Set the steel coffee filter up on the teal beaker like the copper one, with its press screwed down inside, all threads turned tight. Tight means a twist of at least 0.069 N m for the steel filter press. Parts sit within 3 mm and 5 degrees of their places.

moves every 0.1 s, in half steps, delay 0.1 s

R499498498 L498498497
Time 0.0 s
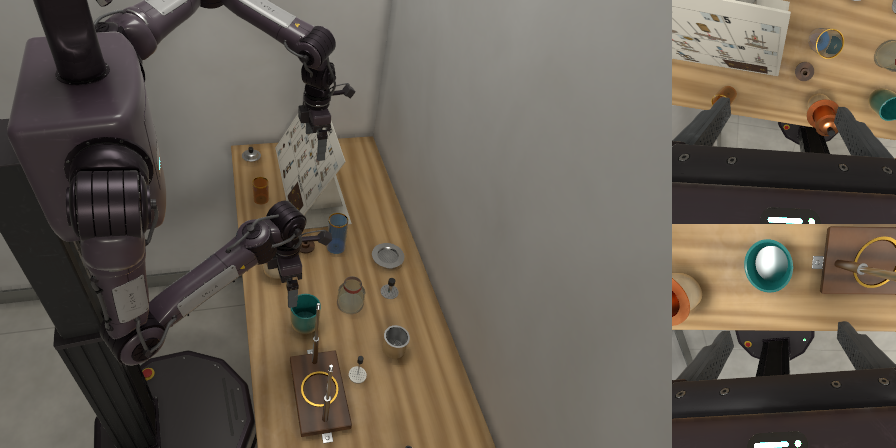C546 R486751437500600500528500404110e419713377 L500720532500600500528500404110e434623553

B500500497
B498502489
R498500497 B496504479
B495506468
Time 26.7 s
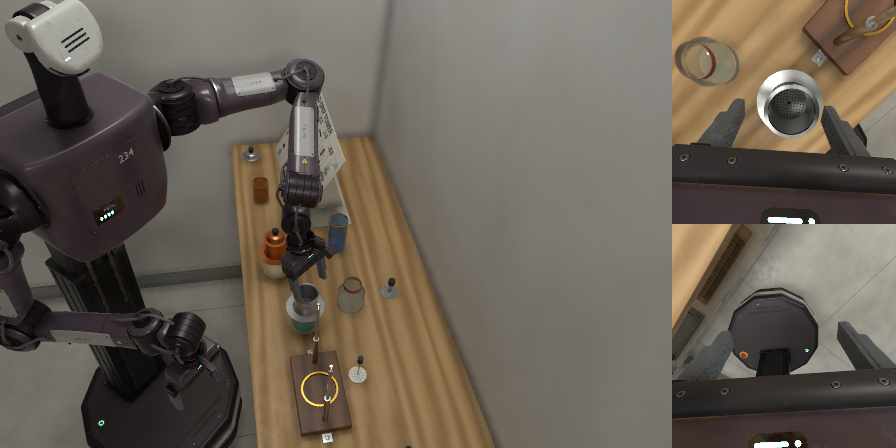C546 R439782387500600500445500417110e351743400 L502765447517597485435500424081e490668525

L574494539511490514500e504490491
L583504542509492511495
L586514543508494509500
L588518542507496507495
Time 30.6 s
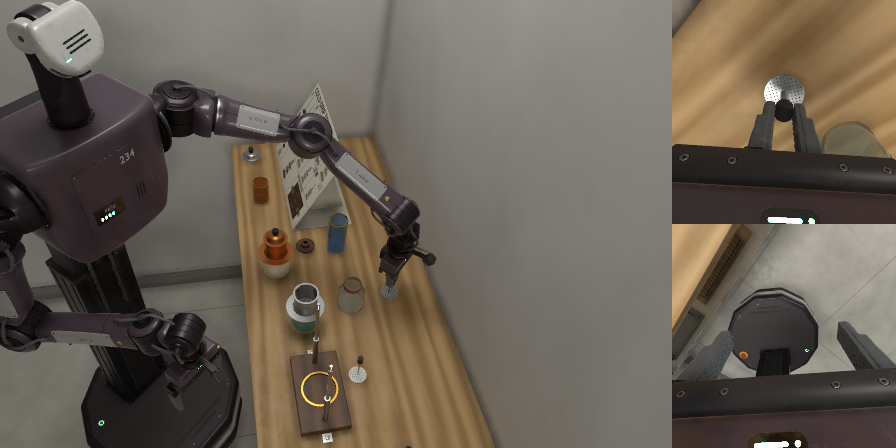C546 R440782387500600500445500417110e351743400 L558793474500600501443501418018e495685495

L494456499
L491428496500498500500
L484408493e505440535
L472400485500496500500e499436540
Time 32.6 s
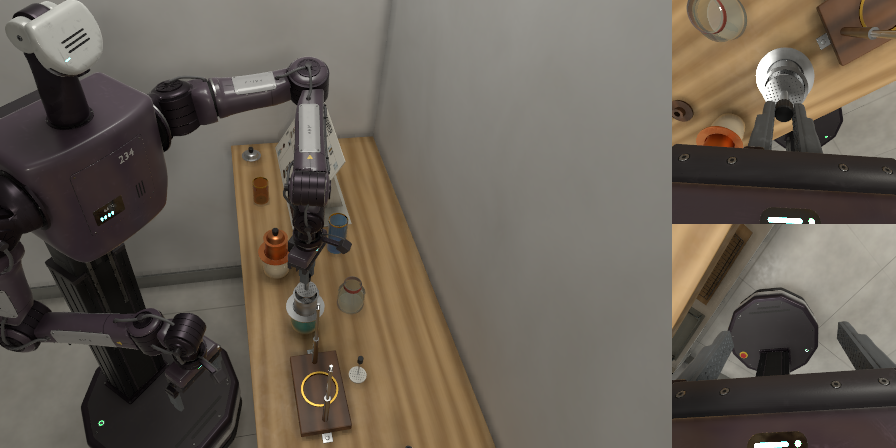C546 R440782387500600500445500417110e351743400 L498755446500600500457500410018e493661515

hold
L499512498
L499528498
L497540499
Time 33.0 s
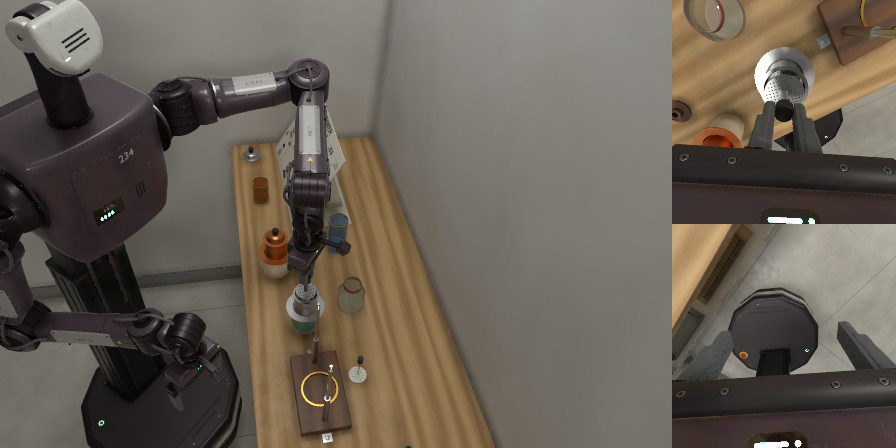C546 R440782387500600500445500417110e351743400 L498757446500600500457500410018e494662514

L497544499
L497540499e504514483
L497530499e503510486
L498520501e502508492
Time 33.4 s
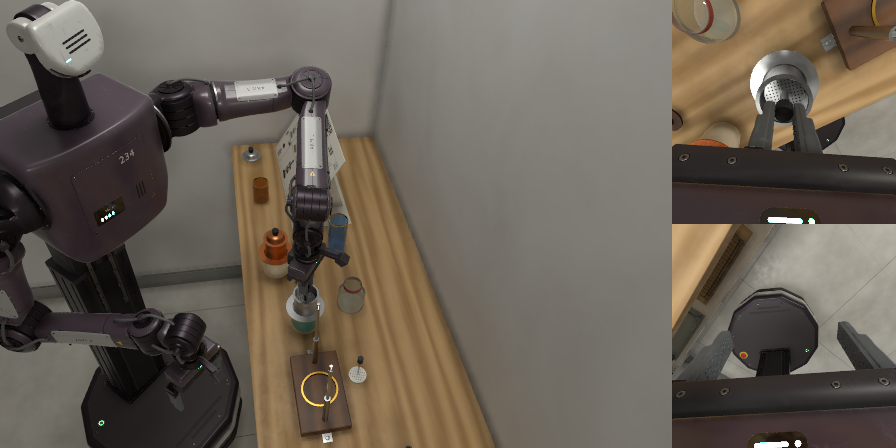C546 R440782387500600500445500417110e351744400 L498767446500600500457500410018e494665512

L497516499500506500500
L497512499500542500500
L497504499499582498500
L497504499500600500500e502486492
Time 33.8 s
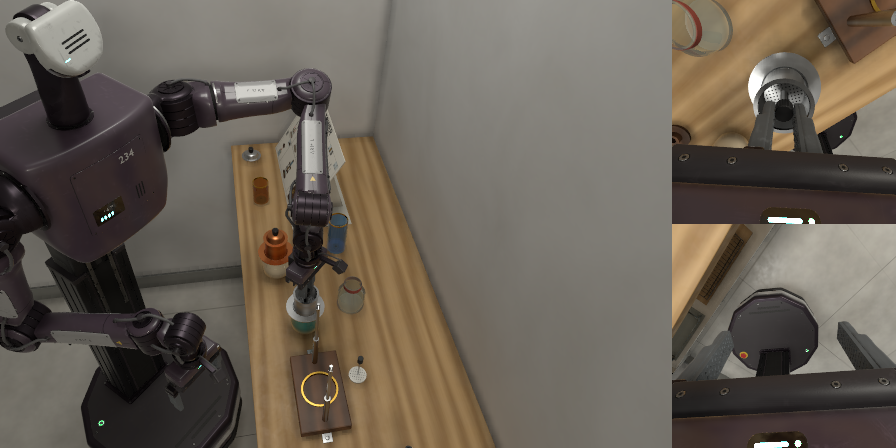C546 R439782387500600500445500417110e351744400 L498769446500600500439500421018e495666511

L497504499500604500500
L497504499502604499500
L497504499502604499500
L498504501500604500500
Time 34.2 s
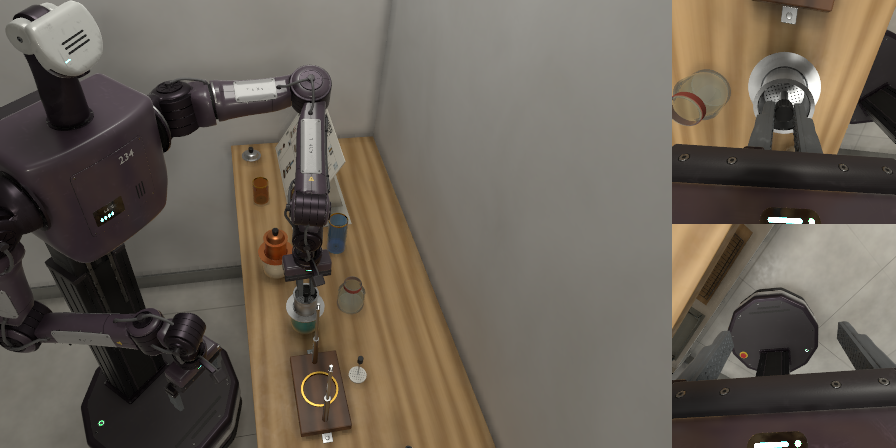C546 R439782387500600500445500417110e351744400 L498769445500600500401500487018e495663509

L497504502500604500500
L496504500500604500500e501510502
L496504500502604499500
L496504500500604500500
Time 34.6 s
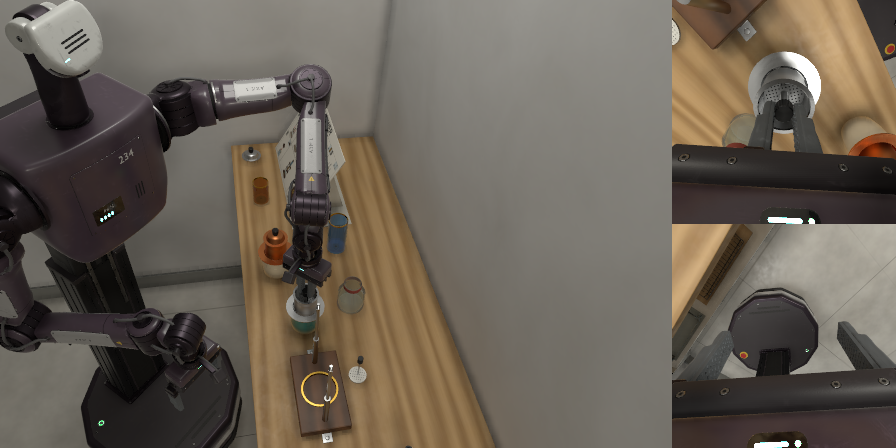C546 R440782387500600500445500417110e351744400 L498769445500600500420500560018e495663509

L496504500500606500500e501506497
L496504500500604500500
L496504500500604500500
L496504500500606500500e501508497
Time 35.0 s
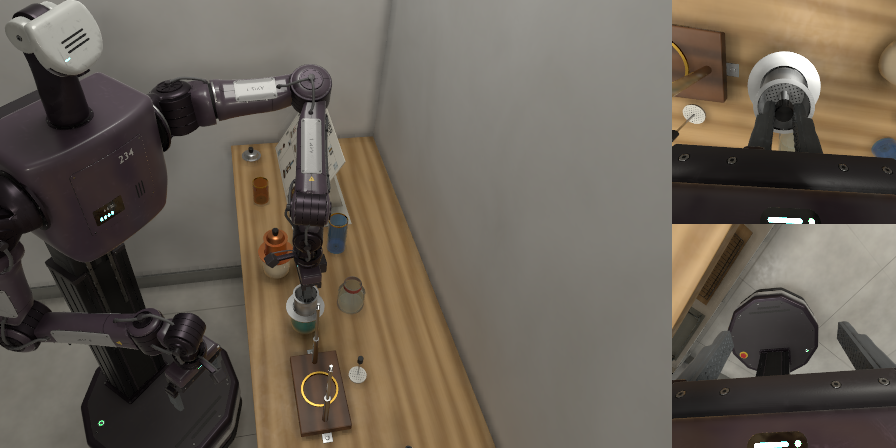C546 R440782387500600500445500417110e351743400 L498769445500600500486500599018e495663509

L496504500502604499500
L497504502500604500500
L497504502500604500500e501504497
L497504502500604500500
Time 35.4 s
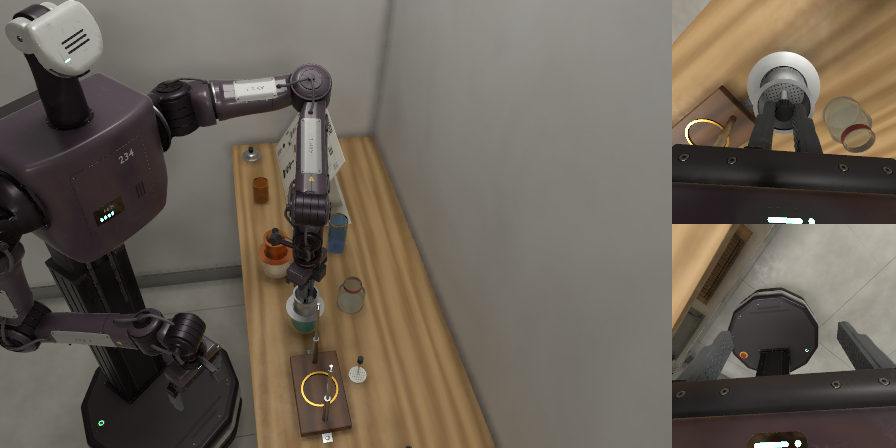C546 R439782387500600500445500417110e351744400 L498769445500600500560500580018e495662509

L497504502500604500500e501504497
L497504502502604499500e501508494
L497504502502604499500
L497504502500604500500e501502497
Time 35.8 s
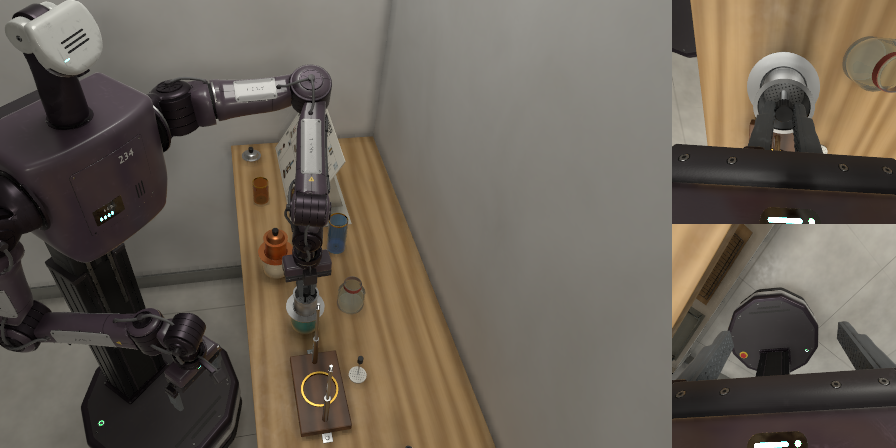C546 R439782387500600500445500417110e351743400 L498769445500600500599500514018e495663509

L497504502500604500500e501504497
L497504502502604499500
L497504502502604499500
L498504501500604500500
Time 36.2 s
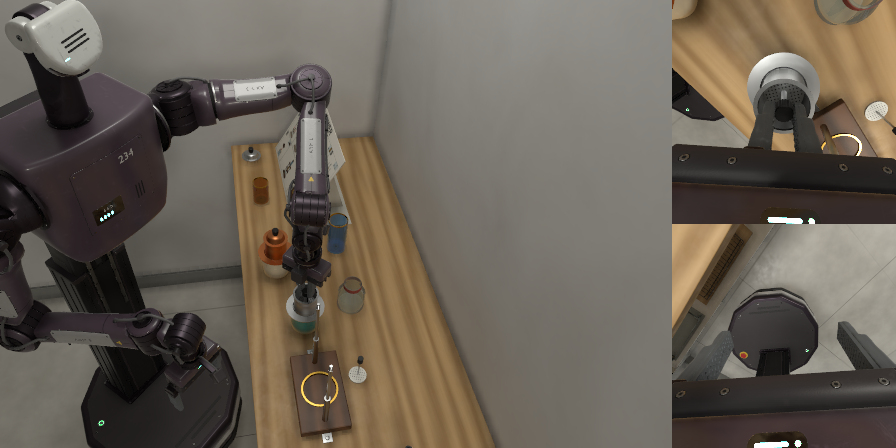C546 R439782387500600500445500417110e351743400 L498769445500600500580500440018e495662509

L498504501500598500500
L498502501500562500500
L498500501502522499510
L498500501502504499508
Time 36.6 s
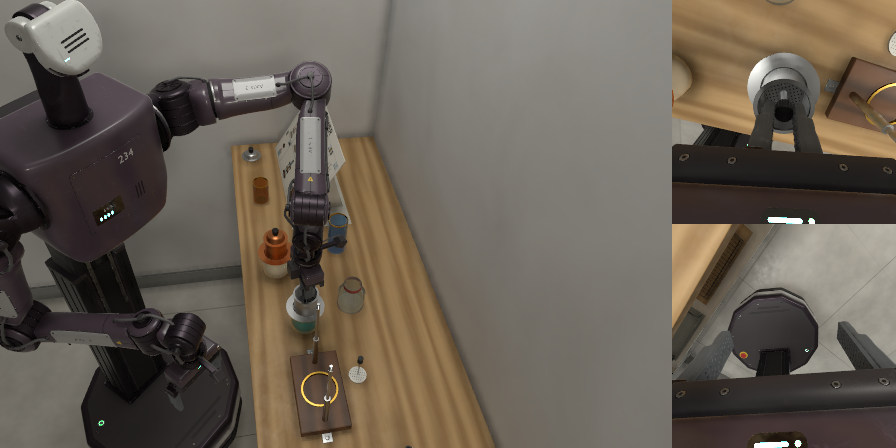C546 R440782387500600500445500417110e351743400 L498769445500600500536500407018e495660507

hold
hold
hold
hold
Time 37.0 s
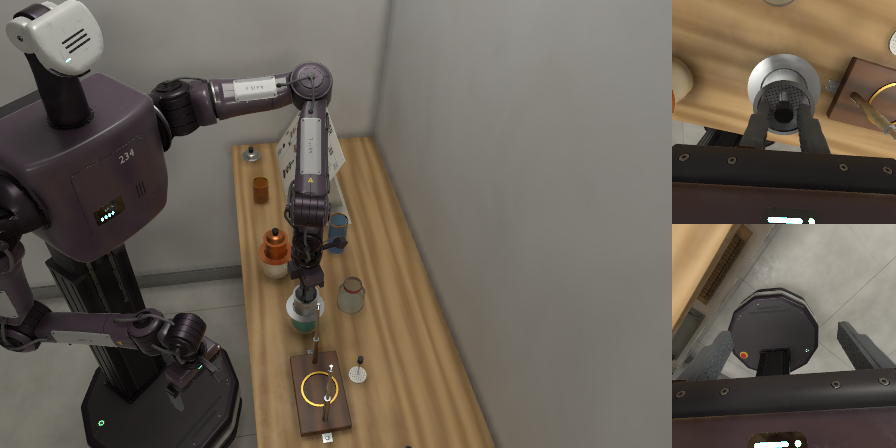C546 R440782387500600500445500417110e351743400 L498770445500600501536500407027e495660507

hold
hold
L497498499500456500500
L497498499500410500500
L497498499499396498500
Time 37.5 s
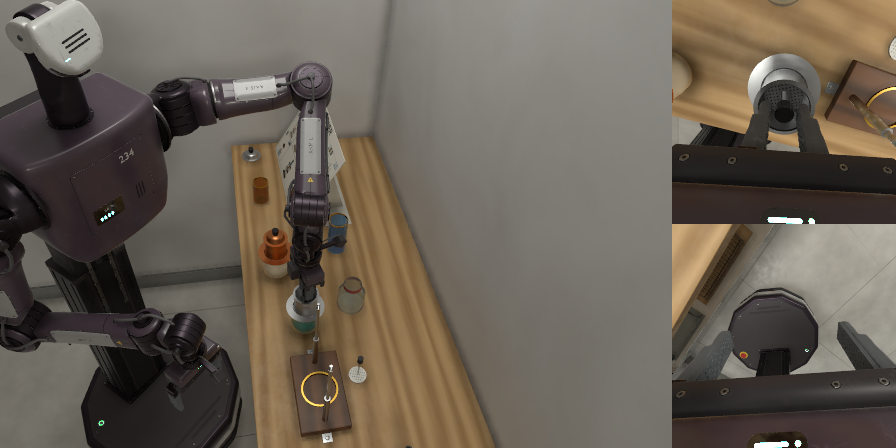C546 R440782387500600500445500417110e351743400 L498770446500600501548501412026e495661508

L497498502499396498500e499514510
L496498500498394501500
L497498499500394500500
L499498498500394500500
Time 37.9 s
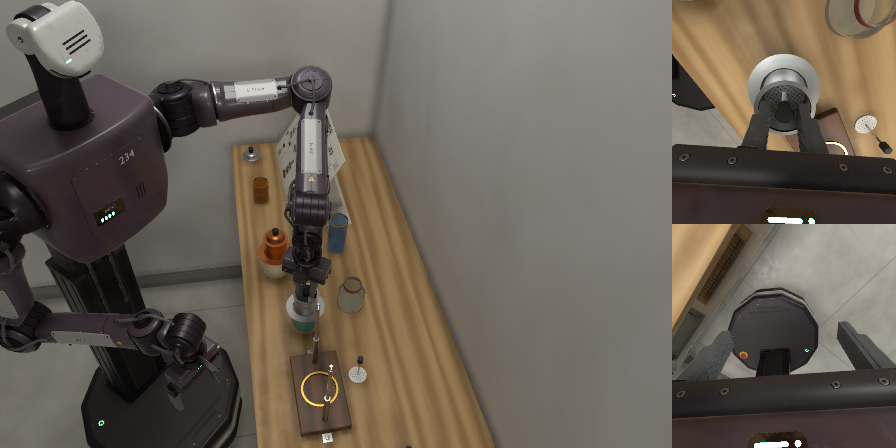C546 R440782387500600500445500417110e351744400 L498769446500600500598500483026e495665510

L497500499500394500500e500512500
L497500499500394500500
L497498499499394498500
L498498501500394500500
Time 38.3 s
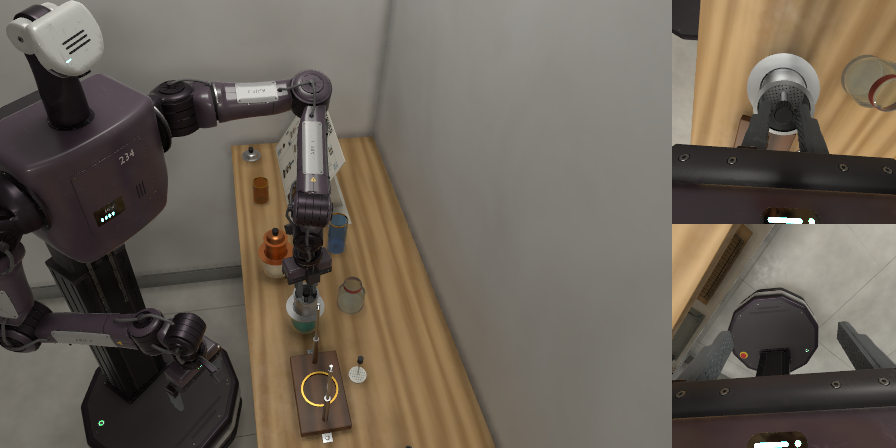C546 R440782387500600500445500417110e351744400 L498770445500600500581500559026e495668512

L496498500500396500500e501510497
L496498500500396500500
L497498499500394500500
L498500501500394500500
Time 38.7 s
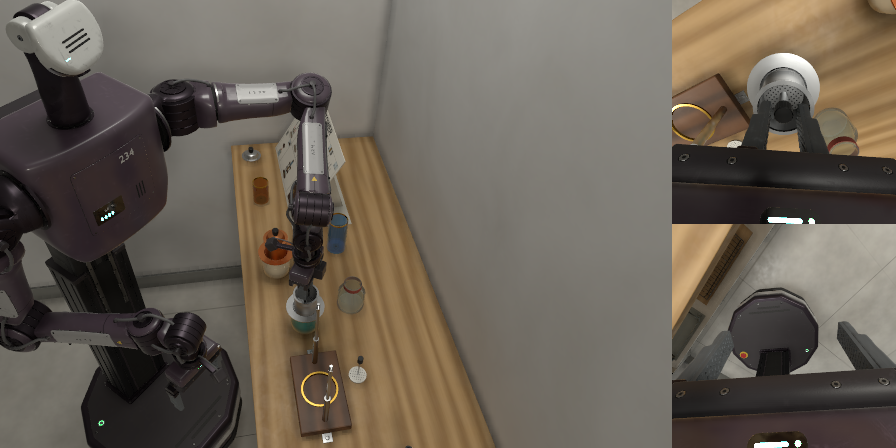C546 R440782387500600500445500417110e351743400 L498769445500600500524500597026e494670513

L499498498500396500500e500510500
L497498499500394500500
L497498499502394499500
L497498499500394500500
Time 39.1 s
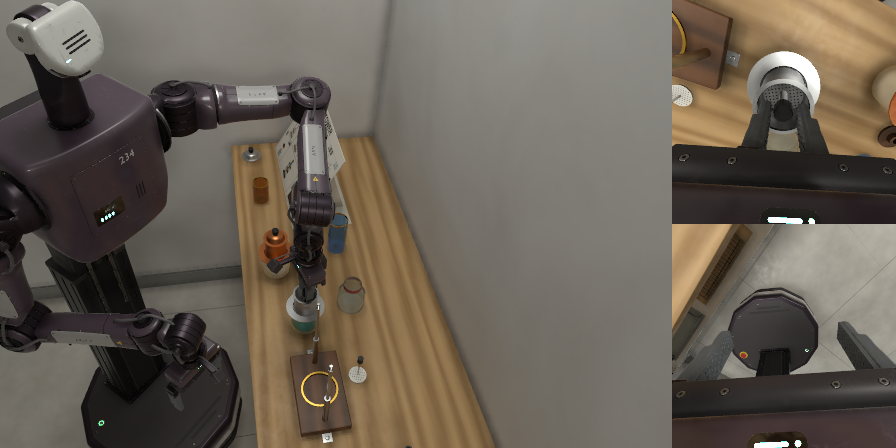C546 R440782387500600500445500417110e351744400 L498769446500600500447500585026e494673514

L497498499500394500500e500506500
L497498499500394500500
L497498499500396500500
L497498499500396500500
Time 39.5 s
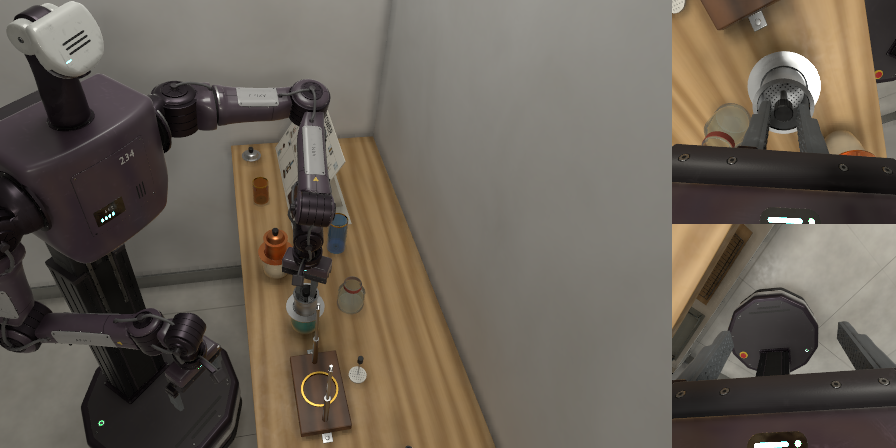C546 R440782387500600500445500417110e351744400 L498769445500600500402500520026e494675514

L497498499500394500500e501502497
L497498499500394500500e503488493
L497498499500402500500
L496498500500440500500
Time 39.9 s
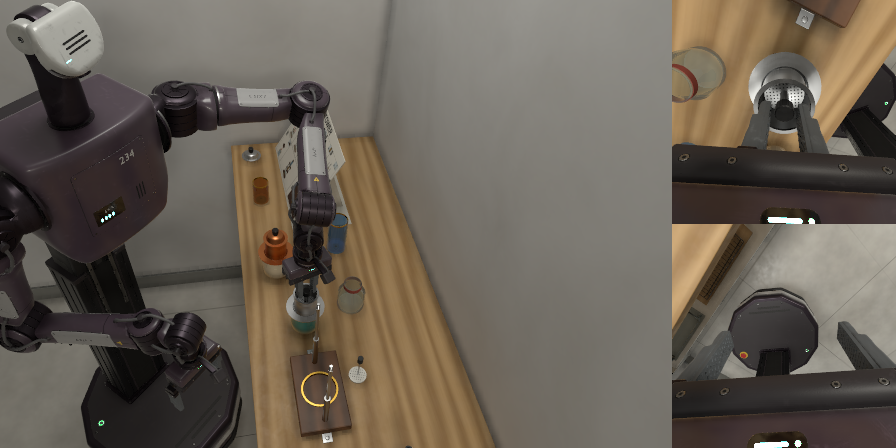C546 R440782387500600500445500417110e351744400 L498769445500600500417500444026e494676514

L497498502500478500500
L497498499
L497500499500500500474
hold
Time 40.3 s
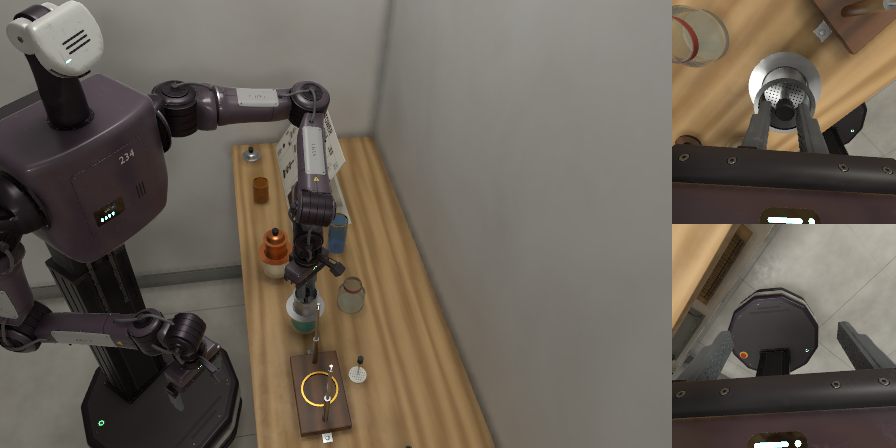C546 R440782387500600500445500417110e351744400 L498769446500600500436500423026e493676515

L497498499
hold
hold
hold
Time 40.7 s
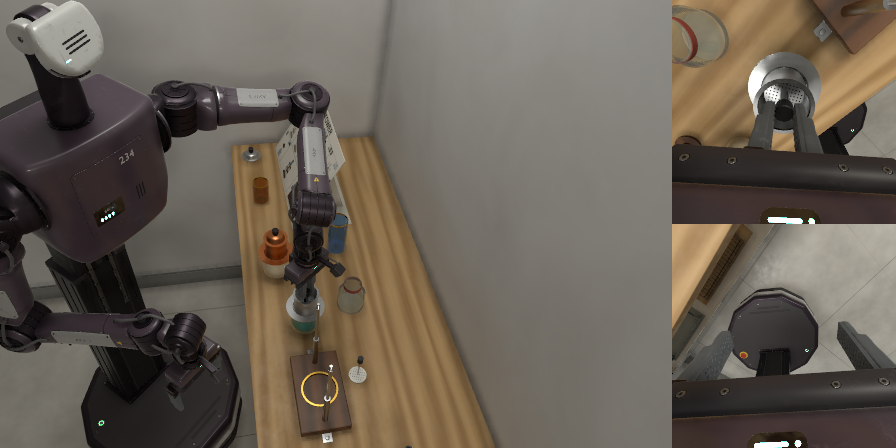C546 R440782387500600500445500417110e351744400 L498769446500600500436500424018e494676515

hold
L497500499
L497502499500508500500
L497504499500544500500
L497504499500584500500
L497504499500604500500e503488493
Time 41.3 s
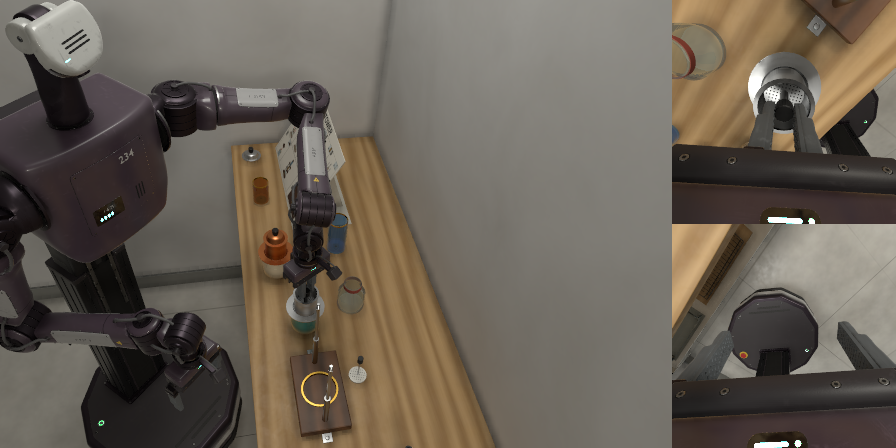C546 R439782387500600500445500417110e351744400 L498770446500600500420500440018e494676514

L497504499500608500500
L497504499500606500500
L497504499500606500500e503488493
L496504500500608500500
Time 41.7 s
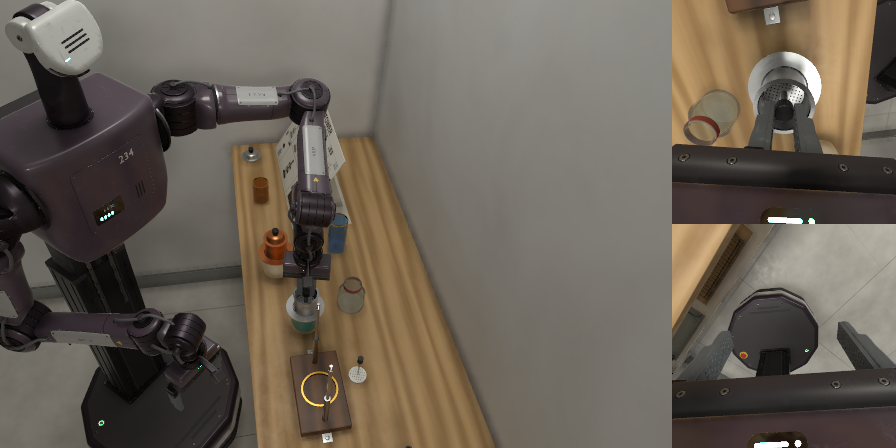C546 R440782387500600500445500417110e351743400 L498770446500600500401500515018e494674513

L496504500500606500500
L496504500500606500500
L496504500500608500500e504484491
L496504500500608500500
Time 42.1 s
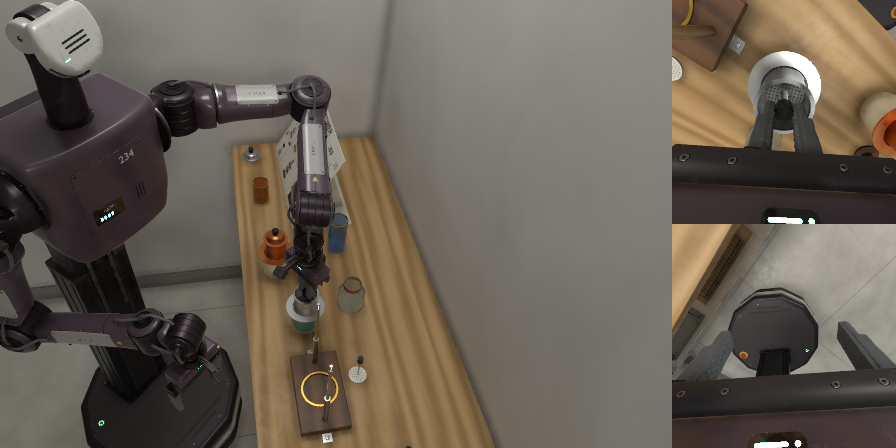C546 R440782387500600500445500417110e351744400 L498770445500600500442500582018e494671513

L496504500502606499500
L496504500502606499500
L496504500500608500500
L496504500500608500500e503482489
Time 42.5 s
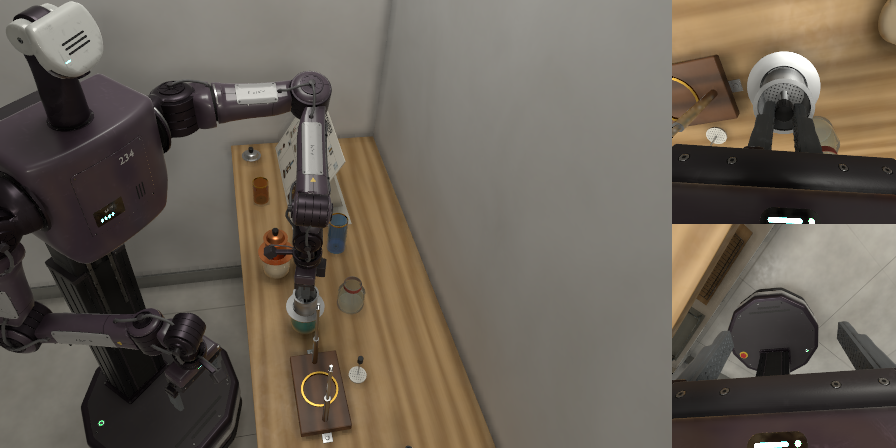C546 R440782387500600500445500417110e351744400 L498770445500600500519500598018e495668511

L496504500500606500500
L496504500500606500500
L497504502500608500500
L497504502502608499500
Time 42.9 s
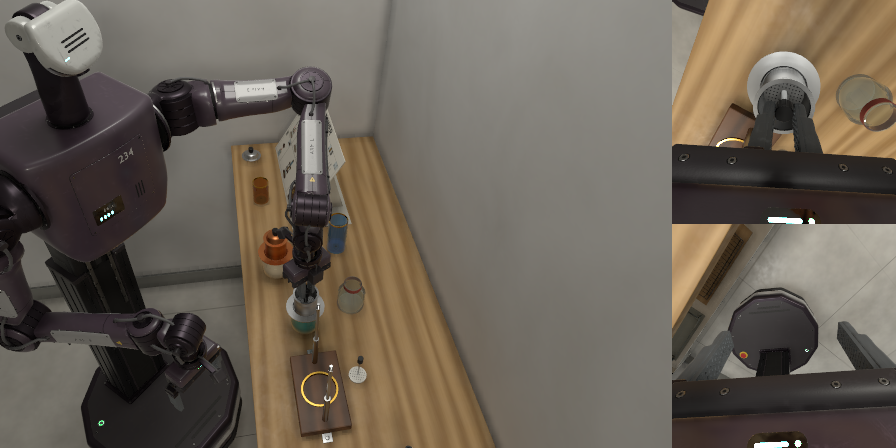C546 R439782387500600500445500417110e351743400 L498770445500600500584500555018e495665510

L497504502502608499500e501500494
L497504502502606499500
L497504502500606500500
L497504502500606500500e501502497
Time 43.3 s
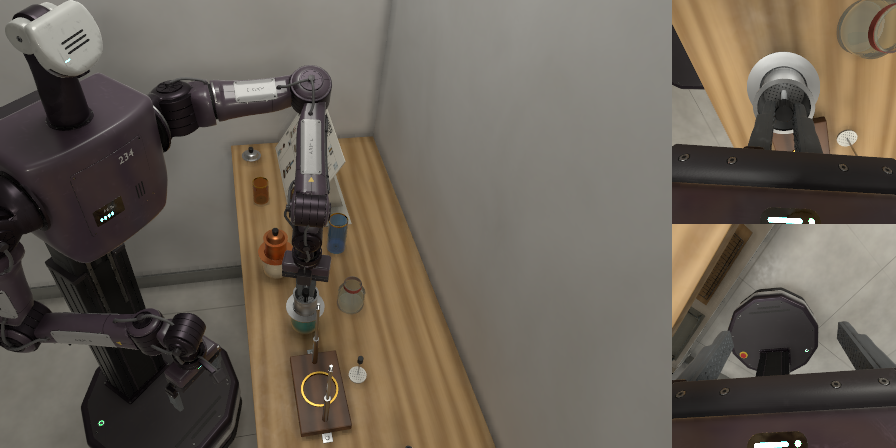C546 R439782387500600500445500417110e351744400 L498770445500600500598500478018e495663509

L497504502502606499500
L497504502502608499500
L498502501502600499500
L498500501500562500500
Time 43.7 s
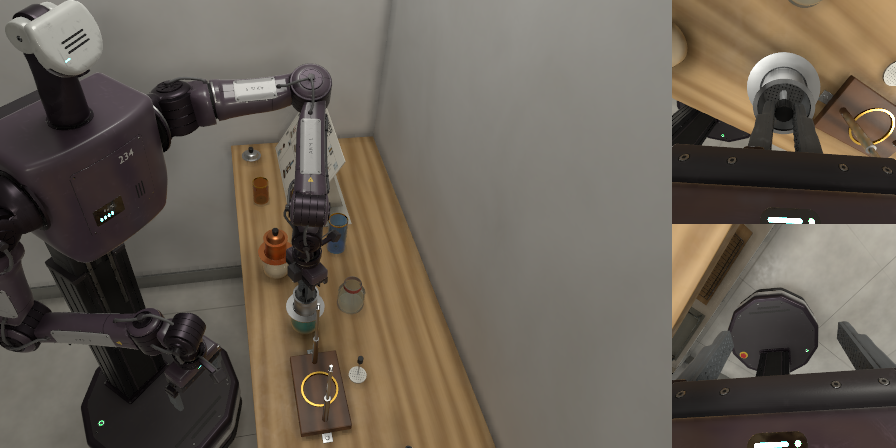C546 R439782387500600500445500417110e351743400 L498770445500600500545500411018e495661508

L498500501500522500510
L498498501500504500508
hold
hold
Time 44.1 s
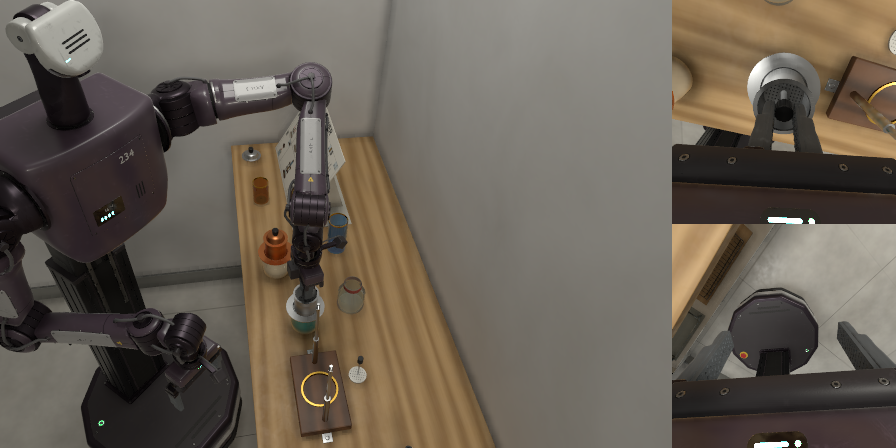C546 R440782387500600500445500417110e351743400 L498770445500600500536500407022e495661508

hold
hold
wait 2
L497498499500456500500
L497498499500412500500
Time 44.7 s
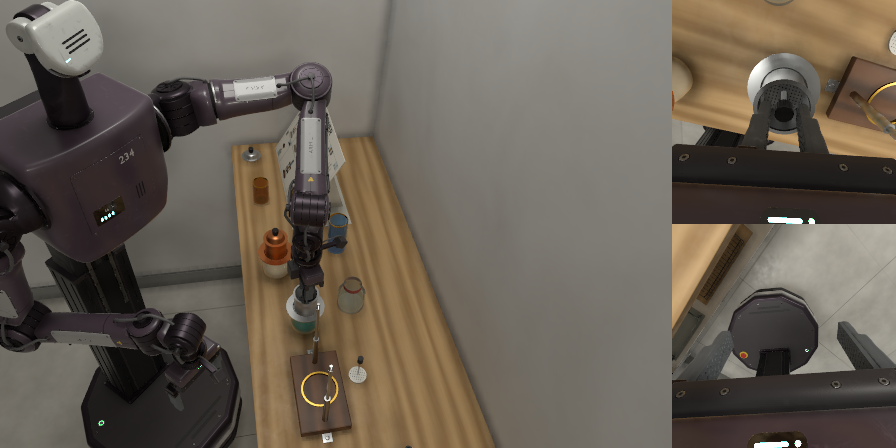C546 R440782387500600500445500417110e351743400 L498770445500600500540500408026e495661508

L497500502500396500500
L498500501500394500500
L498498501500394500500
L497498499500394500500e500510500
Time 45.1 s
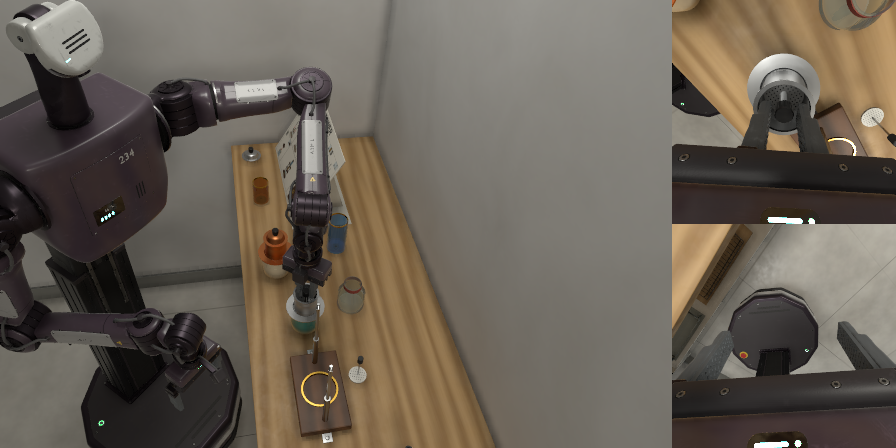C546 R440782387500600500445500417110e351743400 L498770446500600500593500463026e495665510

L496498500500394500500
L496498498500396500500
L497498499500394500500
L498498501502394499500
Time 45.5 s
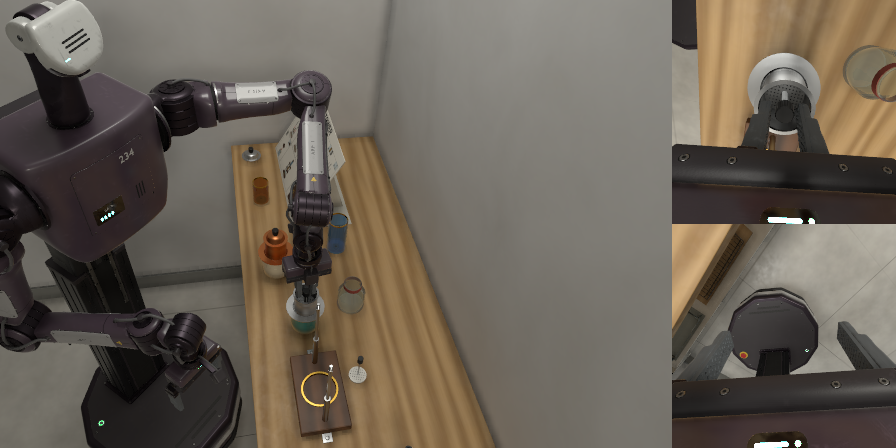C546 R440782387500600500445500417110e351743400 L498770445500600500591500541026e495668512

L497500499500394500500e501512497
L497498499499394498500
L497498499500394500500
L497498499500394500500
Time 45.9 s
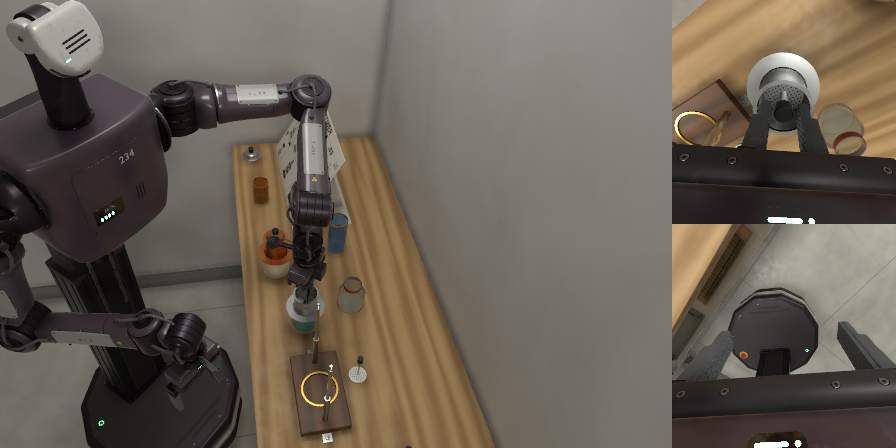C546 R440782387500600500445500417110e351744400 L498770446500600500533500594026e494671513

L497498499500396500500e500508500
L497498499500396500500
L497498499500394500500
L497498499500394500500
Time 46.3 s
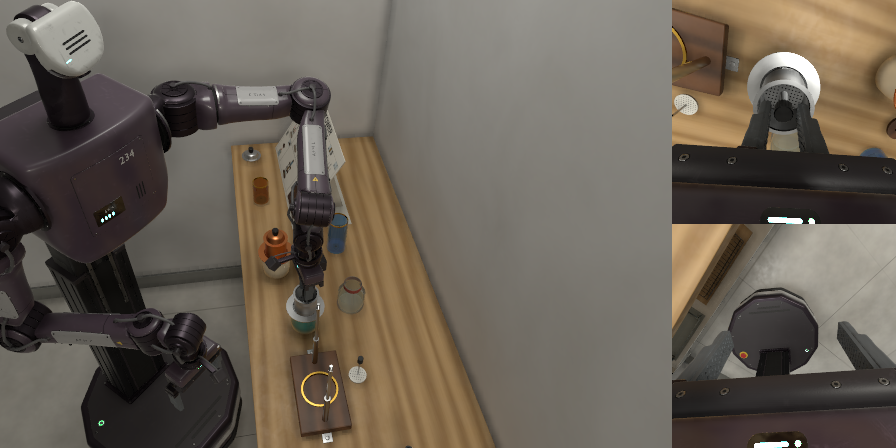C546 R440782387500600500445500417110e351744400 L498769445500600500456500590026e494673514

L498498501500394500500e500508496
L497500499500394500500
L497500499500394500500
L496498500500394500500
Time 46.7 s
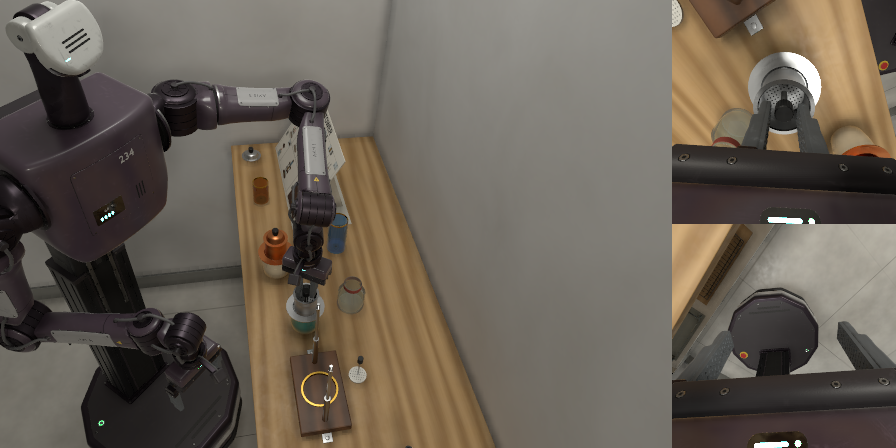C546 R440782387500600500445500417110e351743400 L498770445500600500404500530026e494676514

L497496499500396500500e501500494
L497498499500396500500e504490491
L497498499500394500500
L497498499500402500500
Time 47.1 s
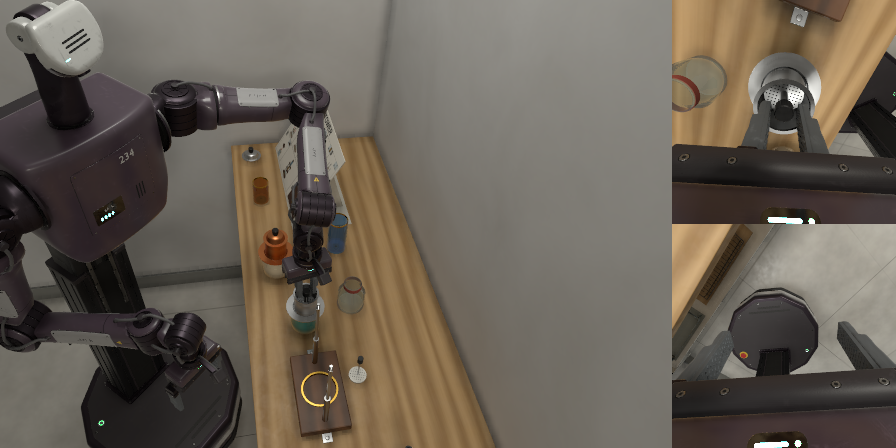C546 R440782387500600500445500417110e351743400 L498770445500600500412500452026e494676514

L498498501500438500500
L497500499500478500500
hold
L497498499500500500474
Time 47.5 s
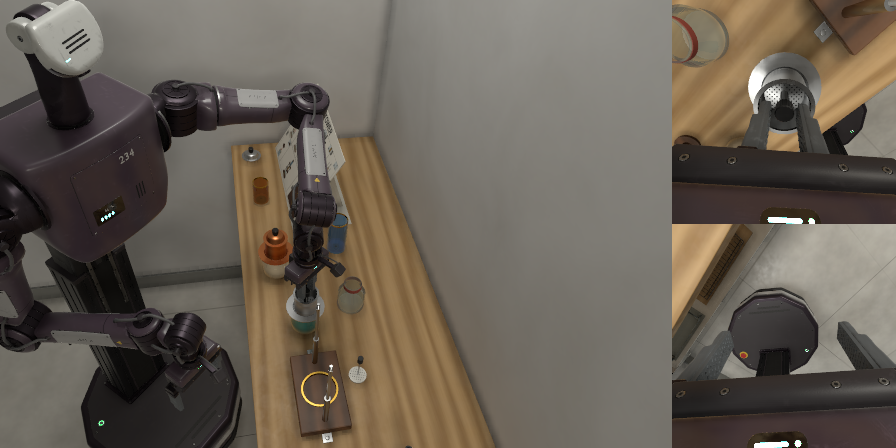C546 R440782387500600500445500417110e351743400 L498770445500600500436500423026e493678515

hold
hold
hold
hold
hold
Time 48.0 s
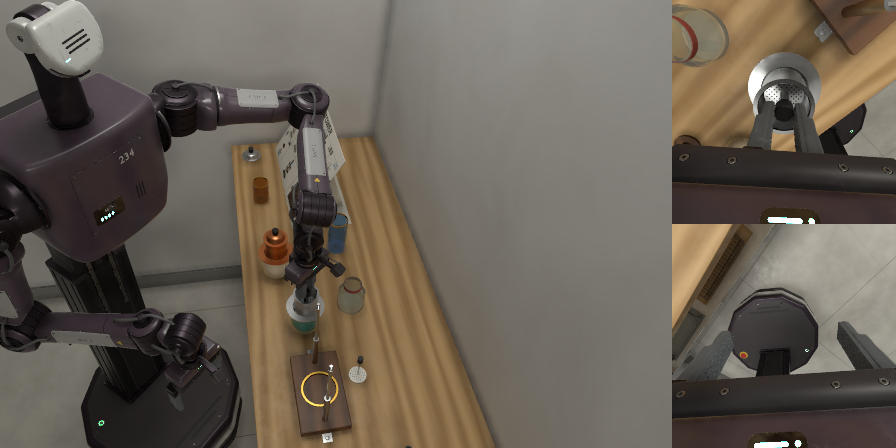C546 R440782387500600500445500417110e351743400 L498770446500600500436500423019e493678515

hold
L497500499
L497504499500508500500
L497504499500546500500e503492493
L497504499500584500500
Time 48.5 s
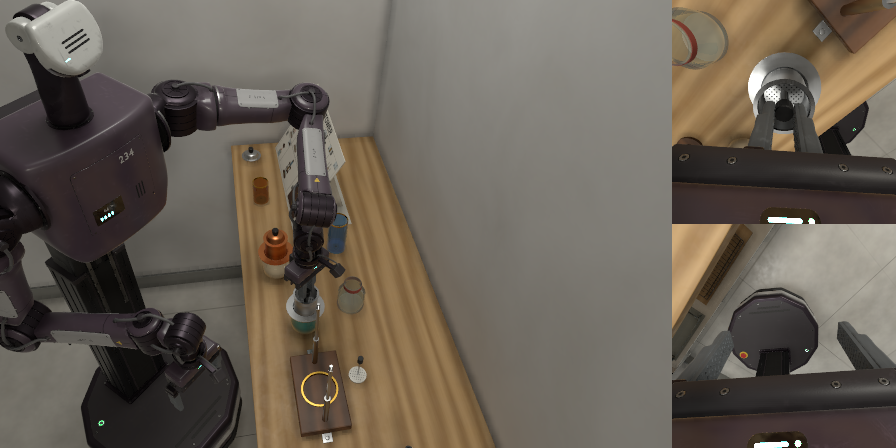C546 R439782387500600500445500417110e351743400 L498770446500600500431500428018e493678515

L497504499500602500500
L497504499500606500500
L496504500500608500500e503488493
L496504500500608500500
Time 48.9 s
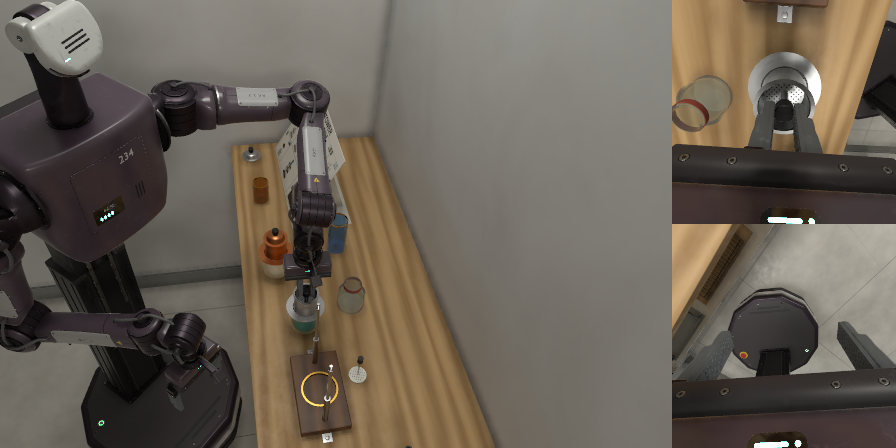C546 R440782387500600500445500417110e351743400 L498770445500600500400500495018e494676514

L496504500500608500500
L496504500500608500500
L496504500500608500500e504484491
L496504500500606500500
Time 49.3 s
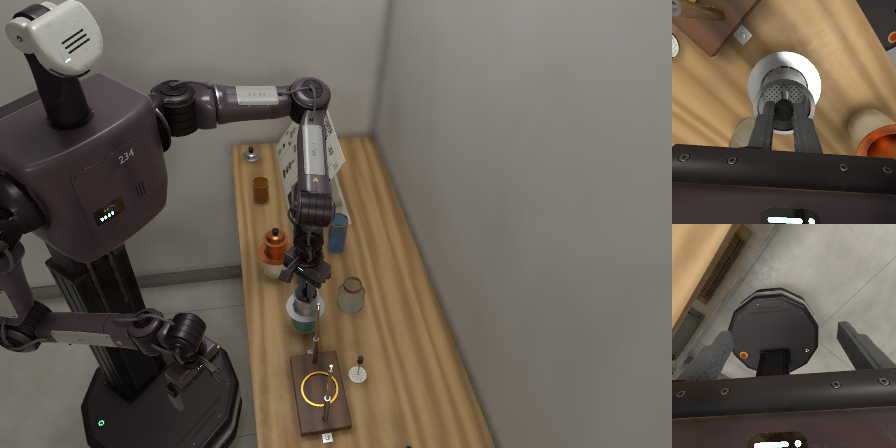C546 R440782387500600500445500417110e351743400 L498770446500600500427500569018e494673513

L496504500502606499500
L496504500502608499500
L496504500500608500500
L496504500500606500500e503488493
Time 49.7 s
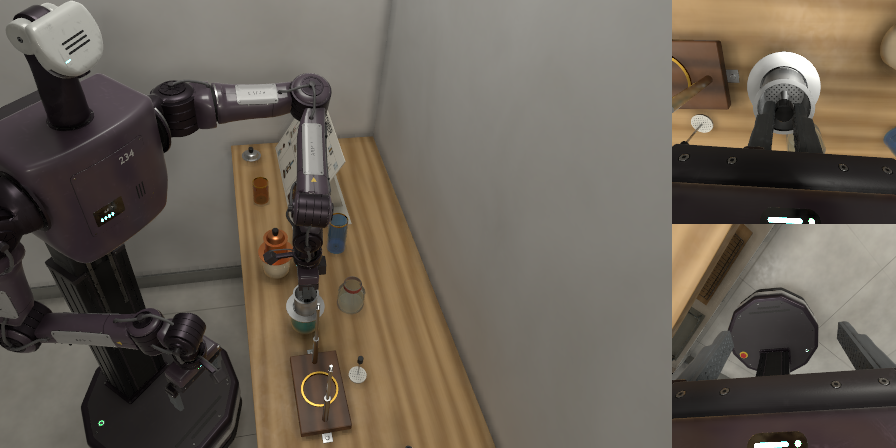C546 R440782387500600500445500417110e351744400 L498770445500600500499500600018e495670512

L496504500500606500500
L496504500500608500500
L496504500501608502500e503484486
L496504500503606501500
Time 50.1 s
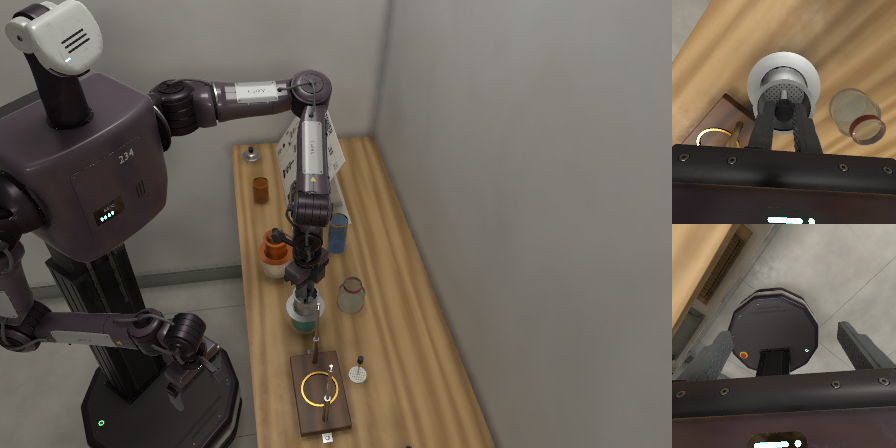C546 R440782387500600500445500417110e351743400 L498770445500600500571500570018e495667511

L496504500502608499500
L497504502500608500500
L497504502500608500500
L497504502500606500500e500502493
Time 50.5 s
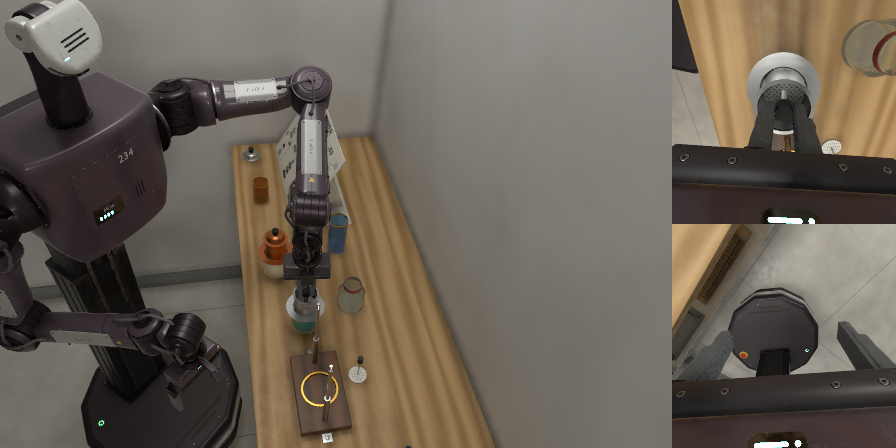C546 R439782387500600500445500417110e351743400 L498770445500600500600500498018e495664509

L497504502500606500500
L497504502500608500500e501502497
L497504502502608499500
L498504501502600499500
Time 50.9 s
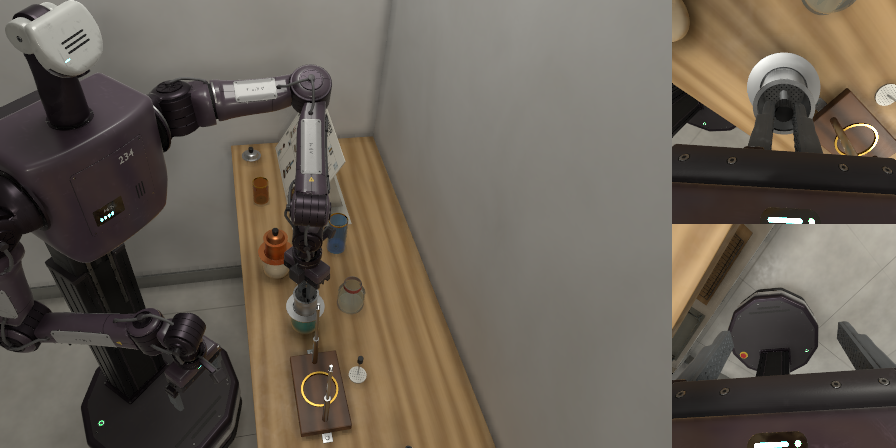C546 R440782387500600500445500417110e351744400 L498770445500600500568500426018e495663509

L498502501500562500500
L498500501500522500510
L497500502500504500508
hold
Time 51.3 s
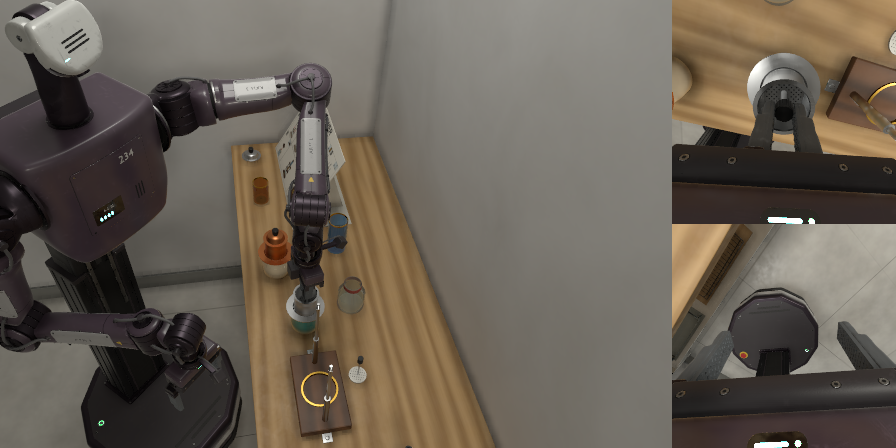C546 R440782387500600500445500417110e351743400 L498770445500600500536500407018e495662508

hold
L497498499
hold
hold
hold
